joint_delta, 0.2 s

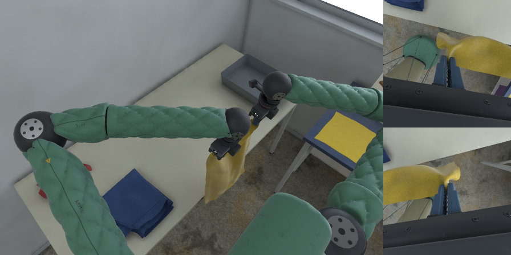R joints 92 74 -69 137 101 -99 45, 519 -323 437, 12 4 -99, 33 -94 0, 4. L joints 111 14 -88 127 105 -89 132, 450 -130 436, 12 5 -99, 34 -94 0, 4. Torso joints 724. Base. Camera 82 152 1219, 53 -25 -81, -43 -90 -1

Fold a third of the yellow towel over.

R469506485507479512498496 L472500482510476521508496 B500500500
